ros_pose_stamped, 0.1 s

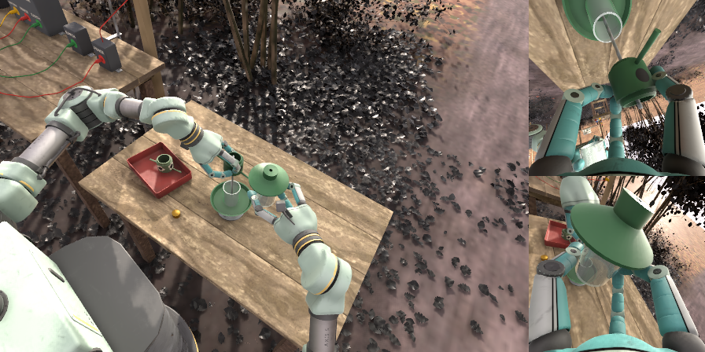R 559 -117 1071, 43 88 -22, 90 -44 0, 38, tips 0 -62 151, 8 6 142, -7 6 141. L 570 53 981, 44 -46 -77, 71 71 -2, 42, tips 0 61 152, 10 -8 143, -11 -9 142. Base. Camera 203 -333 1661, 49 36 -79, 70 -71 11
right_pose: {position: {x: 0.5594, y: -0.1167, z: 1.0709}, orientation: {x: -0.663, y: -0.414, z: -0.529, w: 0.330}}
right_gripper: {position: 0.0380}
right_thumb: {thumb_x: 0.0000, thumb_y: -0.0619, thumb_z: 0.1511}
right_index: {index_x: 0.0077, index_y: 0.0062, index_z: 0.1415}
right_middle: {middle_x: -0.0069, middle_y: 0.0062, middle_z: 0.1413}
left_pose: {position: {x: 0.5703, y: 0.0529, z: 0.9813}, orientation: {x: 0.358, y: 0.871, z: -0.136, w: 0.308}}
left_gripper: {position: 0.0424}
left_thumb: {thumb_x: 0.0000, thumb_y: 0.0612, thumb_z: 0.1522}
left_index: {index_x: 0.0100, index_y: -0.0080, index_z: 0.1426}
left_middle: {middle_x: -0.0106, middle_y: -0.0085, middle_z: 0.1422}
base: {forward: 0.0000, left: 0.0000, turn_left: 0.000}

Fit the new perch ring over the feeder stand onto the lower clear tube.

right_pose: {position: {x: 0.5592, y: -0.1168, z: 1.0712}, orientation: {x: -0.663, y: -0.414, z: -0.529, w: 0.330}}
right_gripper: {position: 0.0232}
right_thumb: {thumb_x: 0.0000, thumb_y: -0.0519, thumb_z: 0.1521}
right_index: {index_x: 0.0049, index_y: 0.0010, index_z: 0.1388}
right_middle: {middle_x: -0.0038, middle_y: 0.0011, middle_z: 0.1384}
left_pose: {position: {x: 0.5695, y: 0.0533, z: 0.9258}, orientation: {x: 0.358, y: 0.870, z: -0.136, w: 0.310}}
left_gripper: {position: 0.0271}
left_thumb: {thumb_x: 0.0000, thumb_y: 0.0520, thumb_z: 0.1532}
left_index: {index_x: 0.0067, index_y: -0.0027, index_z: 0.1402}
left_middle: {middle_x: -0.0083, middle_y: -0.0026, middle_z: 0.1399}
base: {forward: 0.0000, left: -0.0001, turn_left: 0.000}
